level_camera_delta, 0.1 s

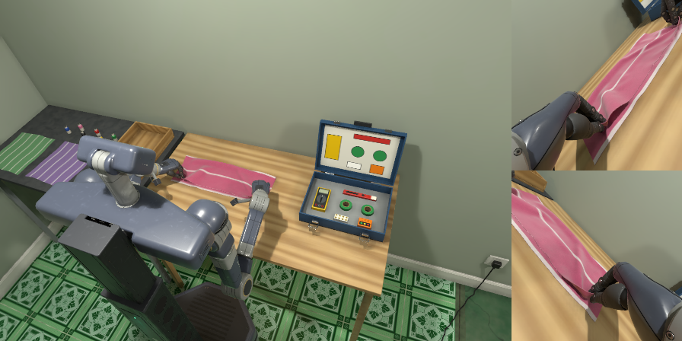R -110 1224 961, 0 95 30, -1 -30 95, 0, tips 13 43 125, 23 49 125, 5 51 125, -10 43 56, -22 42 51. L -487 1224 1109, 23 95 19, -73 30 -62, 0, tips 16 -44 125, 26 -50 126, 6 -45 124, -10 -43 56, -22 -42 51. Base. Camera 1250, -7 74 67, 99 10 0

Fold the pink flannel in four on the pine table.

R500501499499500500501t505536484i496485494m500485491r500500500l500500500 L500501499500500500500t504467484i493517492m498511492r500500500l501501501 B500500500
